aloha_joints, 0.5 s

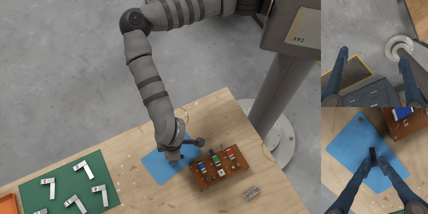R joints 96 59 -114 100 -114 84 -98, 516 -360 871, 0 0 -100, 91 41 0, 22. L joints 107 -10 77 108 26 123 36, 351 531 1147, 0 0 -100, 0 -100 0, 124. Camera 816 -235 1925, -41 -19 -89, -30 95 -7
[1.872, -0.181, 1.345, 1.886, 0.449, 2.153, 0.624, 1.00, 1.679, 1.026, -1.985, 1.739, -1.995, 1.475, -1.718, 0.17]

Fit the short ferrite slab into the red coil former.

[1.872, -0.181, 1.345, 1.885, 0.449, 2.154, 0.624, 1.00, 1.664, 1.021, -1.984, 1.733, -1.998, 1.459, -1.709, 0.09]
